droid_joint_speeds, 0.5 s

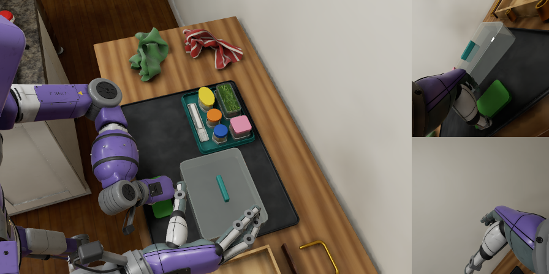R joints 68 68 -6 139 -128 67 -53, 461 -208 1378, 65 75 -13, 76 -64 7, 96, tips 15 -12 123, 21 106 124, 4 106 125, -13 107 122. L joints 80 19 -94 116 22 -112 82, 402 36 894, 0 37 -93, -100 0 0, 45, tips 15 -6 124, 15 -88 125, 7 -44 74, -10 -40 66. Torso joints 478. Base. Camera 361 -394 1897, 20 49 -85, 95 -32 4

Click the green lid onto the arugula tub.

[0.01, 0.00, 0.00, 0.00, 0.00, 0.00, 0.00, 0.00, 0.000, 0.000, 0.000, 0.000, 0.000, 0.000, 0.000, 0.000, 0.000, 0.000, 0.000, 0.000, -0.01, 0.00, -0.05, -0.03, -0.01, 0.02, 0.06, 0.53, 0.000, 0.000, 0.000, 0.000, 0.000, 0.000, 0.000, 0.000, 0.000, 0.000, 0.000, 0.000, -0.001, 0.000, 0.000, 0.000]
